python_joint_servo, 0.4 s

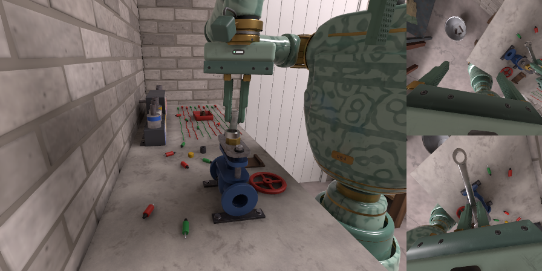R joints 103 9 -76 76 -139 131 149, 537 -15 234, 2 1 -100, 77 -64 1, 13. L joints 133 39 -99 86 162 -131 95, 513 231 356, 0 0 -100, 0 -100 0, 110. Torso joints 269. Base. Camera 771 288 334, -45 -82 -35, -88 48 0
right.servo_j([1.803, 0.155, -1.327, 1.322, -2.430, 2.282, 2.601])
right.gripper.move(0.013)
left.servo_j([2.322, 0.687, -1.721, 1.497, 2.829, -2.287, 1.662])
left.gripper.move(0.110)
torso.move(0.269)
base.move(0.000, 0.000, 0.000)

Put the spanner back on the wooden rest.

right.servo_j([1.805, 0.462, -1.346, 1.800, -2.287, 2.256, 2.239])
right.gripper.move(0.000)
left.servo_j([2.323, 0.687, -1.721, 1.498, 2.829, -2.287, 1.663])
